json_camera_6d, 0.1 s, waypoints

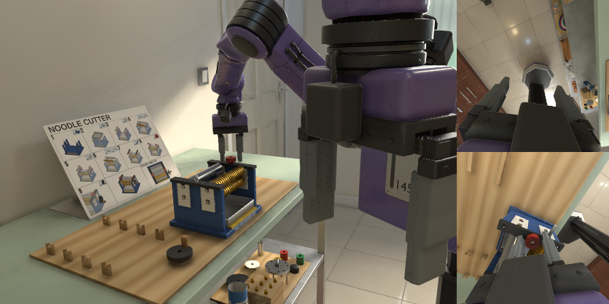R 8 14 1080, 4 96 26, 100 -6 7, 38. L 104 60 294, 4 96 26, -46 -21 86, 94. Base. Camera 456, -4 -96 -26
{"right": {"position": [0.008, 0.014, 1.080], "rotation": [-0.084, -0.255, 0.963, 0.996, -0.063, 0.070], "gripper": 0.038}, "left": {"position": [0.104, 0.060, 0.294], "rotation": [-0.885, 0.157, -0.439, -0.465, -0.212, 0.860], "gripper": 0.094}, "base": [0.000, 0.000, 0.000]}

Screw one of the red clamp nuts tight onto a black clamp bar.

{"right": {"position": [0.007, 0.015, 1.080], "rotation": [-0.910, -0.069, 0.409, 0.413, -0.253, 0.875], "gripper": 0.038}, "left": {"position": [0.104, 0.060, 0.294], "rotation": [-0.885, 0.156, -0.439, -0.465, -0.212, 0.860], "gripper": 0.094}, "base": [0.000, 0.000, 0.000]}
